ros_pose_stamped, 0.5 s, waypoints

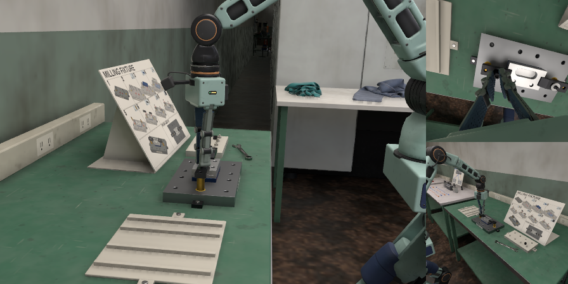R 548 90 95, 0 0 -100, 48 -88 0, 12. Base. Camera 413 1092 387, 11 -96 -25, -99 -12 3
pose: {position: {x: 0.5485, y: 0.0899, z: 0.0947}, orientation: {x: -0.969, y: -0.248, z: 0.000, w: 0.002}}
gripper: {position: 0.0120}
base: {forward: 0.0000, left: 0.0000, turn_left: 0.000}

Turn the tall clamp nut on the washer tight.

pose: {position: {x: 0.5488, y: 0.0906, z: 0.0935}, orientation: {x: -0.929, y: -0.370, z: 0.000, w: 0.002}}
gripper: {position: 0.0270}
base: {forward: 0.0001, left: -0.0002, turn_left: 0.000}
